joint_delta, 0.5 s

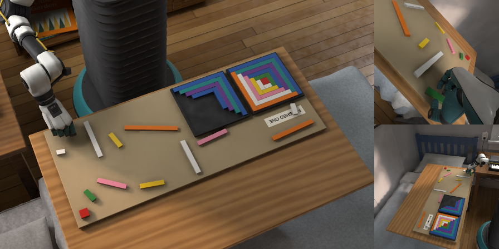R joints -1 43 104 45 -61 -1, 450 -407 17, -1 0 -100, 98 19 -1, 13, tips 17 27 106, 17 67 107, 7 43 74, -10 40 66, -21 39 60. Torso joints 347. Base. Camera 1392 -523 1563, -43 27 -86, 47 88 4

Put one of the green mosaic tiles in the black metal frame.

R501496496497501496495t500505500i500495500m500500500r500500500l500500500
